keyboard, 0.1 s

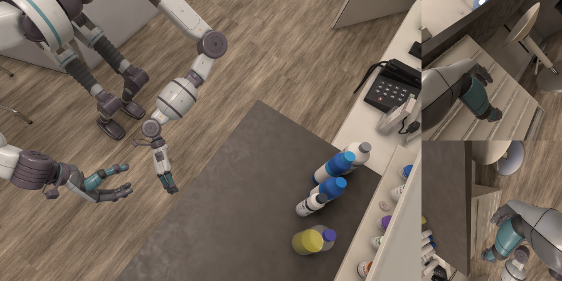R -214 876 275, 91 19 38, -5 93 -36, 84, tips 21 6 153, 30 110 154, 6 110 154. L -98 1234 380, 35 85 -39, -22 48 85, 83, tips 21 -6 153, 30 -109 155, 6 -110 155. Camera 1773, 6 90 43, 100 -6 0

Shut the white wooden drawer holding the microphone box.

esc
